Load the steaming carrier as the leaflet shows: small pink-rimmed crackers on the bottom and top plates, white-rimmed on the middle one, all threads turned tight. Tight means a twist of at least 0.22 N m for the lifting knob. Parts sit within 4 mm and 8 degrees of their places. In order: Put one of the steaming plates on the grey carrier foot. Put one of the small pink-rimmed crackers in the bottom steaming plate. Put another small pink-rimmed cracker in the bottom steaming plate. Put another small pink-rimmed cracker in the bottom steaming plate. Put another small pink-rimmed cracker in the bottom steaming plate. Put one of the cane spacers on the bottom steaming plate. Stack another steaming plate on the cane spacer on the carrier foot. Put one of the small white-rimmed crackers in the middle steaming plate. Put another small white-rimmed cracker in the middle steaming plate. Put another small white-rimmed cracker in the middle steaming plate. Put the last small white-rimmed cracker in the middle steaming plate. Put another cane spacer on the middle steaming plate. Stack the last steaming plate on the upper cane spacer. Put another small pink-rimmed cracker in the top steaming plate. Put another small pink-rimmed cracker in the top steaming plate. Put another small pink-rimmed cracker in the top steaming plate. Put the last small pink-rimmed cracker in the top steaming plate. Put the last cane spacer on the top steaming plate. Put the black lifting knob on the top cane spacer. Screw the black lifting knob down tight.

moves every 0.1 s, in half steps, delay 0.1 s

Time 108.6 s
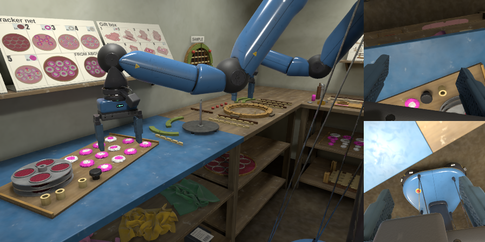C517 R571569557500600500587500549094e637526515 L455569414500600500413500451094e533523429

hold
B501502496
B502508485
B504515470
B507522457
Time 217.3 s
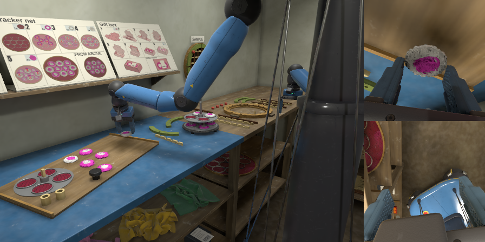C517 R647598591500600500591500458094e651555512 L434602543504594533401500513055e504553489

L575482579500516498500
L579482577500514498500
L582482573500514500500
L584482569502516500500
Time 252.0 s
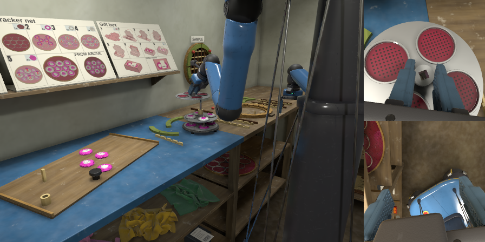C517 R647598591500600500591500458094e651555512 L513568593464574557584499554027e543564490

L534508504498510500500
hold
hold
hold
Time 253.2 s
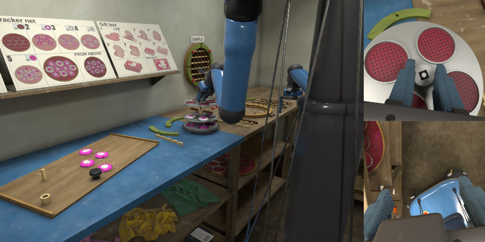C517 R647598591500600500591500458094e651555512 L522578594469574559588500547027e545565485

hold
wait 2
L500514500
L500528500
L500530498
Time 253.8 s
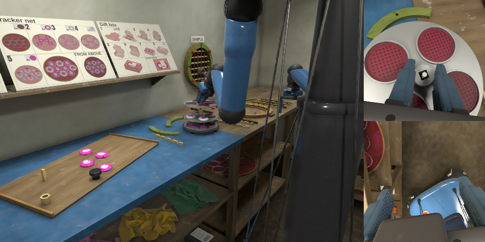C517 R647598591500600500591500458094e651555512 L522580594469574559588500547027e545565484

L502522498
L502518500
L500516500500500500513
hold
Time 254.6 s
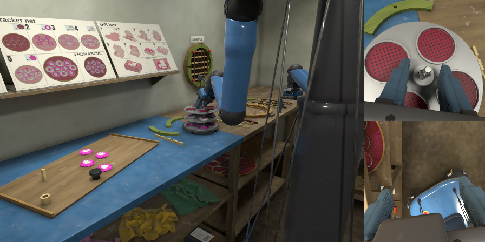C517 R647598590500600501591500458094e651555512 L522586594469574559588500547040e545565482

hold
hold
L507476484
L512450469500498500500
L493436453500492500500
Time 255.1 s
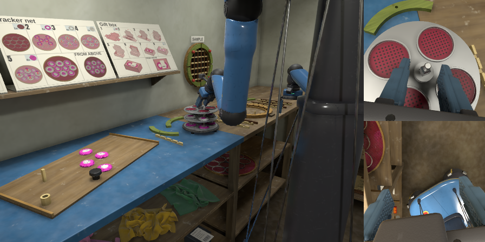C517 R647598591500600500591500458094e651555512 L523583591469574559588500547040e545566482

L465440446500486500500
L431462450500478502500
L404486460498472502500
L392502467498472504500
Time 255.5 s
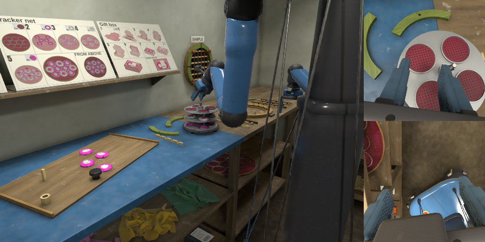C517 R647598590500600501591500458094e651555512 L510573580459574553580501560040e544566479

L390510469500472504500
L392516469500472504500
L394518467500472504533
L396520463500474504500
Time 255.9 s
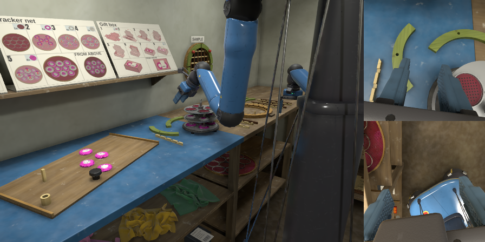C517 R647598591500600501591500458094e651555512 L489575574449573545568502573040e543566479

L396522461500474506500
L398524460500476506500
L400524458500476504500
L401524454500476504500
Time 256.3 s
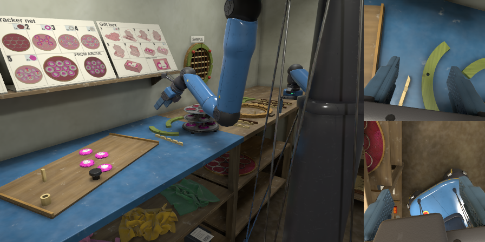C517 R647598591500600501591500458094e651555512 L467580566439572534553504585073e539566480

L403526450500478504500
L405528446500478504500
L407528444500480504500
L412528440500480504500
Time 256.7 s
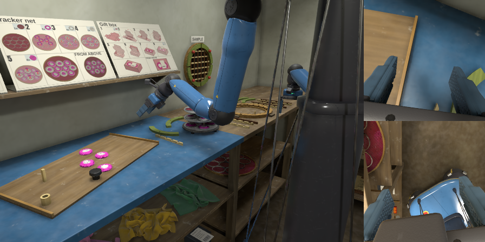C517 R647598590500600501591500458094e651555512 L443587554433570522537506593073e534565482

L414528436500480504500
L414528434500480504500
L416528433502482504500
L420528429502482504500
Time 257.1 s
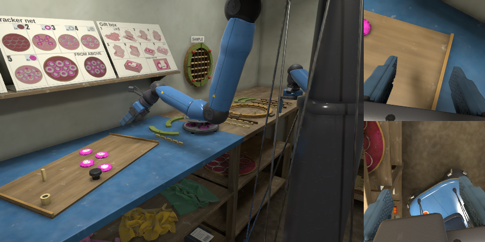C517 R647598590500600501591500458094e651555512 L427593541429569513524506597073e530564482

L423528425502482504500
L425528425504484504500
L427526423504486504500
L431526423504486504500
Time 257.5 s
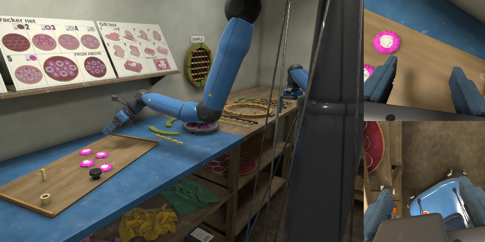C517 R647598591500600501591500458094e651555512 L410599525426567506512504599073e523563482

L435522426506486504500
L448518437506488504500
L463512454506492504500
L482506475
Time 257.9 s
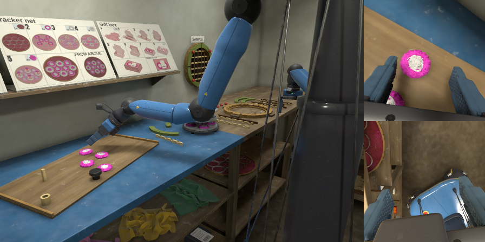C517 R647598590500600501591500458094e651555512 L397604511424565502503501600073e516561480

L493500492500498500500
hold
hold
hold
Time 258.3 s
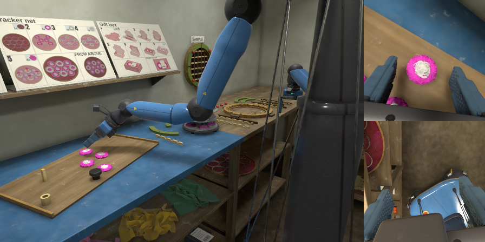C517 R647598591500600500591500458094e651555512 L395604509423564501501500600073e514560480

hold
L484518501
L468536500500500500497
L466540500
L476534500
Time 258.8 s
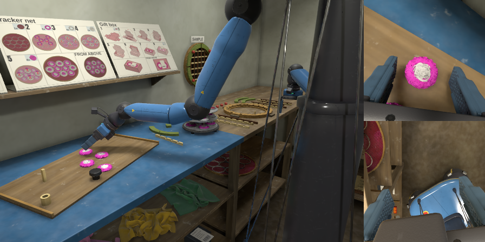C517 R647598590500600501591500458094e651555512 L391609509423564501501500600073e508557481

L490518499500500500497
L498504498500500500497
hold
L500498500502500500497
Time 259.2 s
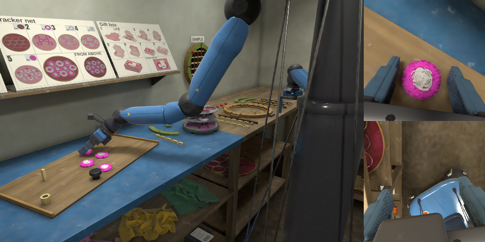C517 R647598591500600501591500458094e651555512 L388613509423564501501500600067e506556482

L500500500
L500500500500500500497
hold
L500498500500500500497
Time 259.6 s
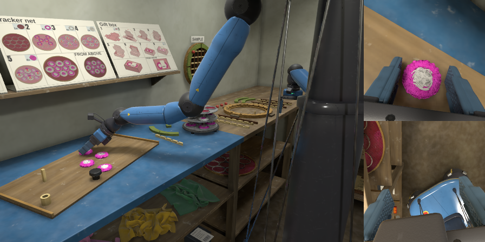C517 R647598590500600500591500458094e651555512 L388613509423564501501500600061e506556482

hold
L500500498500500500497
hold
L500500500500500500497
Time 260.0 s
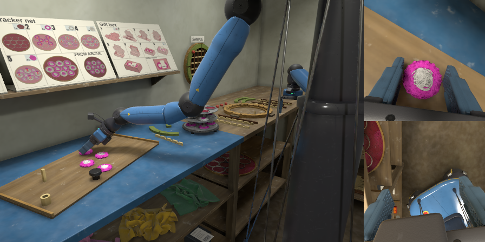C517 R647598590500600501591500458094e651555512 L388613509423564501501500600056e506556482

hold
L502496502
L508478506498502500497
L515460519498504500500
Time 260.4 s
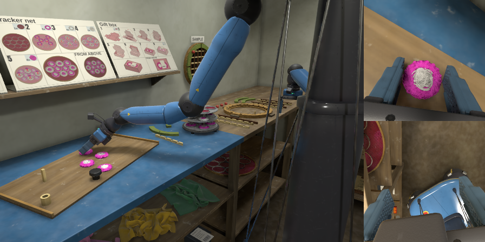C517 R647598590500600501591500458094e651555512 L389612509423564501501500600055e508557482

L537464544498510500500
L558478570496514498500
L569486580494516498500
L571486583496518500500
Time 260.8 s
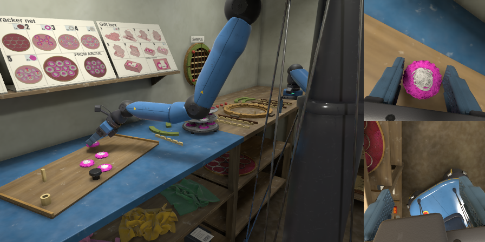C517 R647598590500600501591500458094e651555512 L396606518424565505508502600055e513559482

L575486581496518500500
L575484577496518500500
L578480573498518502500
L582478571500518502500
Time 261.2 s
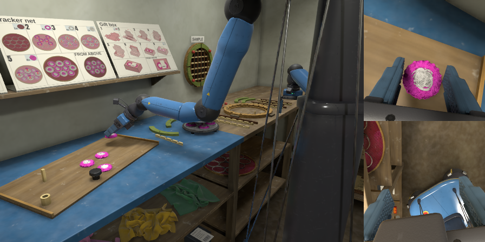C517 R647598591500600500591500458094e651555512 L415602538426565514523506597055e525563483

L584476567500518502500
L584476563500520500500
L586476562500520500500
L589474558500518502500
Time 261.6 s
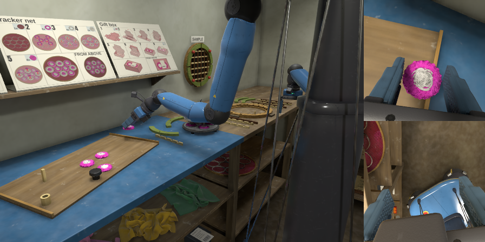C517 R647598591500600500591500458094e651555512 L431597550427565523535506594055e531564482

L591472554502518502500
L593472550502520502500
L593470546502520502500
L596470542502520500500
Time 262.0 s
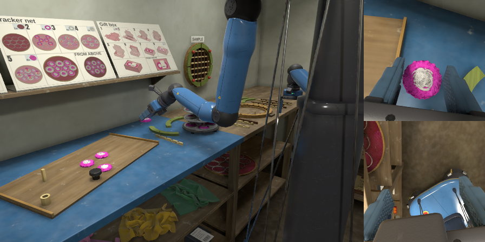C517 R647598591500600500591500458094e651555512 L452591562430563533547507588055e538566478

L598470538504520500500
L600472534504520500500
L602474528504522498500
L603474524504522498500
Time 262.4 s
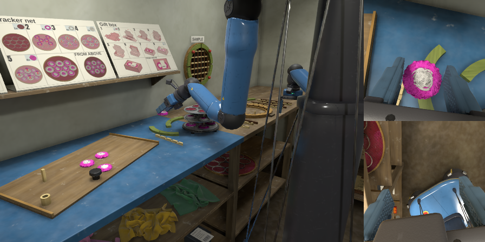C517 R647598591500600500591500458094e651555512 L476584571436562546561505579055e544567472

L605476521502522498500
L607478517502524498500
L610482511502524496500
L610486505502526496500
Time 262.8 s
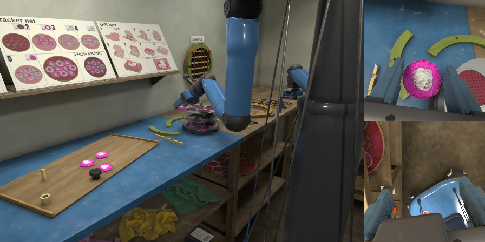C517 R647598591500600500591500458094e651555512 L500579575446562557574503567055e546567466

L608492499500526496500
L604498497500526494500
L587502493498522494500
L563506494498516496500
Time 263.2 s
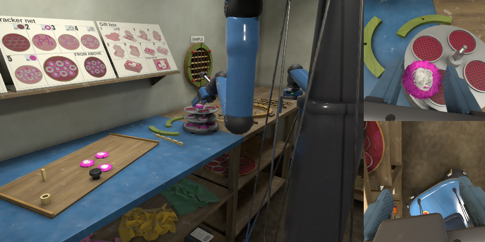C517 R647598590500600500591500458094e651555512 L523578574459563566585500552055e546566459

L532506496498510498500
L510502499
hold
hold
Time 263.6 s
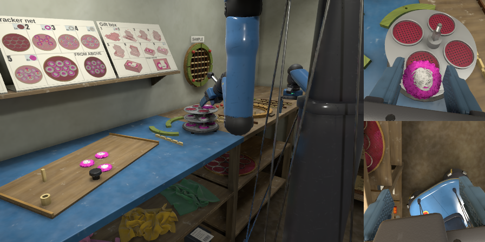C517 R647598591500600500591500458094e651555512 L529578573464564568588500547055e546566458

L491506515
L484516529
L484522533
L486524527
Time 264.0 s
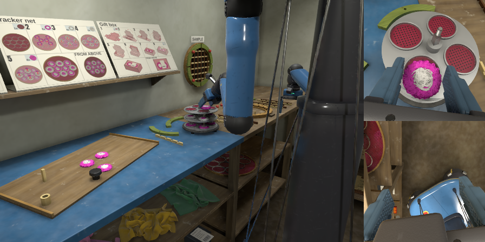C517 R647598590500600501591500458094e651555512 L527581577464564568588500547055e546566461

L491522515
L498518502500500500509
L500510498
hold
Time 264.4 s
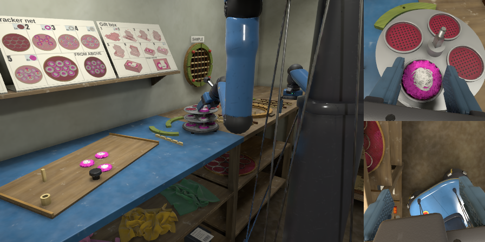C517 R647598591500600500591500458094e651555512 L525585580464564567588500547055e546567463

hold
hold
hold
hold
hold
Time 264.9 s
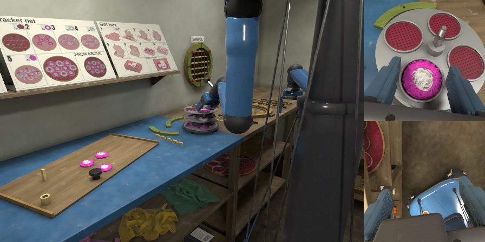C517 R647598591500600500591500458094e651555512 L525586580464564568588500547064e546567463

L499476486502498500500
L492458475502494500500
L454466473500486500500
L411486474500476500500
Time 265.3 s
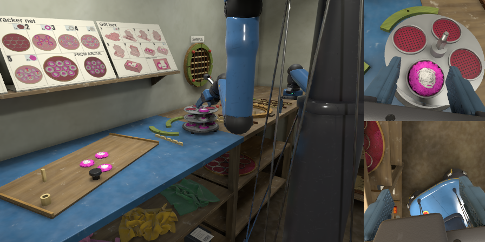C517 R647598591500600500591500458094e651555512 L523580577462564567587500550064e546566461

L393500473500472498500
L392508471500472500500
L392514465500472500500
L394516459500472500500
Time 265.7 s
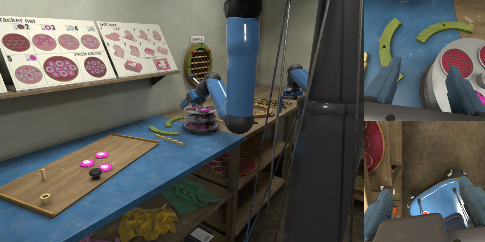C517 R647598591500600500591500458094e651555512 L500581571450564558575499566064e547567462

L399516456500472502500
L401520452500474502509
L401522448498474502500
L403524444498474502500
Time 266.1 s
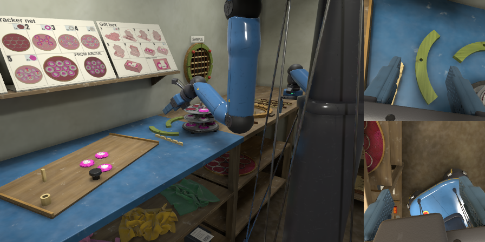C517 R647598590500600501591500458094e651555512 L475585560438564545558499581064e548567464

L408524440498474502500
L412524436498474500500
L414526430498476500500
L416526429498476502500
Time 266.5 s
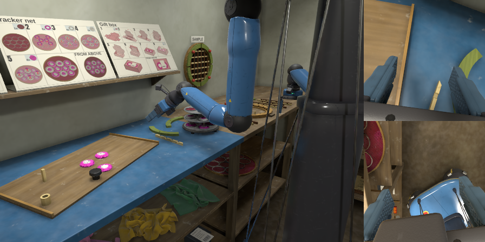C517 R647598591500600501591500458094e651555512 L456591546431565532542500591073e547567467

L421526425498476502500
L423526423498476500500
L427526419498476500500
L429526417500478500500
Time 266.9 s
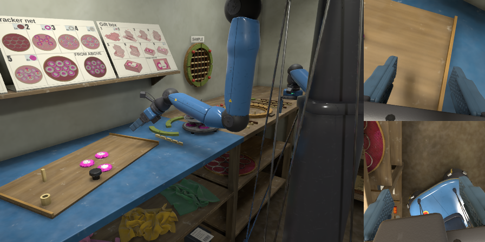C517 R647598591500600501591500458094e651555512 L439596529426565519526501597073e544567469

L431526416500478500500
L433526414500478502500
L437522414500478502500
L441518418502480502500
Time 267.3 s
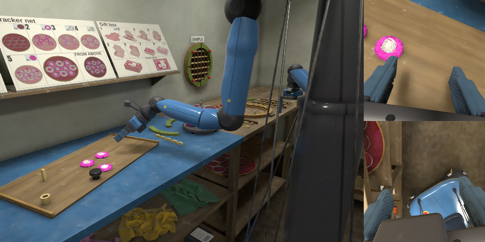C517 R647598590500600501591500458094e651555512 L426602513424565509512501599073e541566470

L452514433502484502500
L465508450500488502500
L482504473
L495500492500498500500
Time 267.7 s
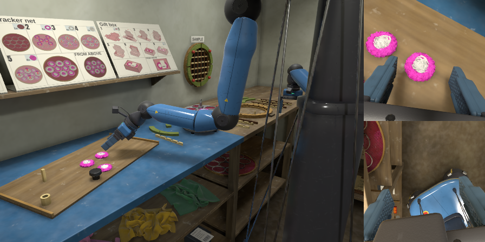C517 R647598590500600501591500458094e651555512 L416604500423564501501500600073e536566471

hold
hold
L480518501
L462538502500500500497
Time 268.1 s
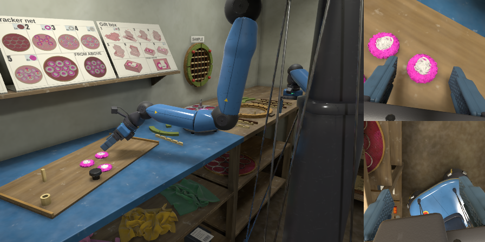C517 R647598590500600501591500458094e651555512 L414606500423564501501500600073e534566472

L464542500
L476534500
L490518501500500500497
hold
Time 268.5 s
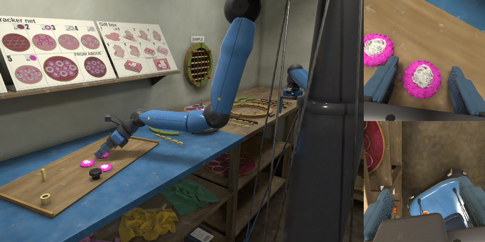C517 R647598591500600500591500458094e651555512 L408613500423564501501500600067e529565474

L502498500
L500500500500500500497
hold
L500500500500500500497
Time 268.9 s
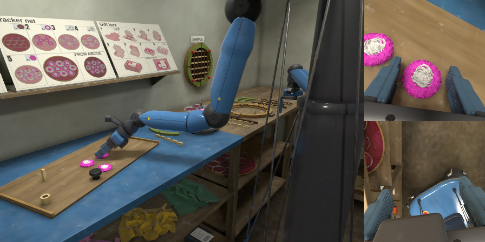C517 R647598590500600501591500458094e651555512 L409613500423564501501500600064e529565474

hold
L500498500500500500497
hold
L500500500500500500497
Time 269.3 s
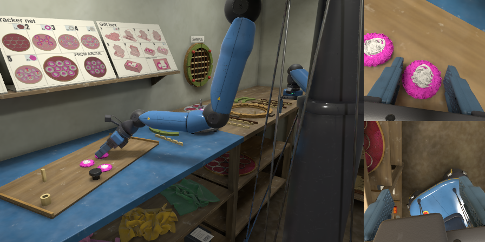C517 R647598590500600501591500458094e651555512 L409613500423564501501500600058e528565474

hold
L500500500500500500497
hold
L502498500
L503480508500502500500
